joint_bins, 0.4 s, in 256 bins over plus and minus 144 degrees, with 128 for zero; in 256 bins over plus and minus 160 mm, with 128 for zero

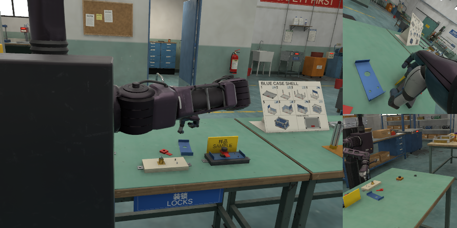R joints 99 71 -116 111 34 -82 117, 498 -413 120, 24 -14 -96, 45 -86 24, 35, tips 13 6 93, 13 72 94, 5 37 63, -8 33 56, -18 32 50. Torso joints 650. Base. Camera -488 -127 504, 93 -20 -30, -19 -98 5

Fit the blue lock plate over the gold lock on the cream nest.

132 108 117 97 158 130 131 113 128 128 128 128 128 128 128 128 128 128 128 128 128 128 128 128 128 128 128
